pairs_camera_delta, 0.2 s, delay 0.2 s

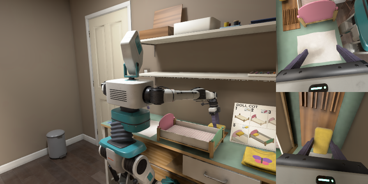R 651 284 1390, 17 98 6, 65 -16 75, 69. L 51 159 1522, 35 93 -12, -67 16 -72, 128. Base. Camera 610, -4 -98 -18

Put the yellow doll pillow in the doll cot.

R: position x=-56 y=-63 z=-19 rotation rx=+0.4 ry=+8.3 rz=+1.6 grip=-6 | L: position x=+0 y=+0 z=+0 | base forward=+0 left=+0 turn_left=+0.0
